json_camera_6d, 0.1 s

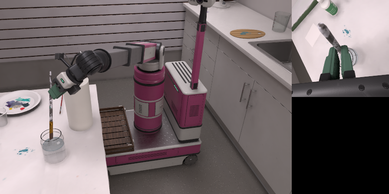R -336 -14 1020, -75 57 33, 30 -15 94, 8. Camera 803, 2 -84 -54
{"arm": {"position": [-0.336, -0.014, 1.020], "rotation": [-0.583, -0.810, 0.060, 0.303, -0.149, 0.941], "gripper": 0.008}}

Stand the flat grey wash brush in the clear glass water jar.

{"arm": {"position": [-0.337, 0.025, 1.032], "rotation": [-0.588, -0.807, 0.058, 0.306, -0.156, 0.939], "gripper": 0.000}}
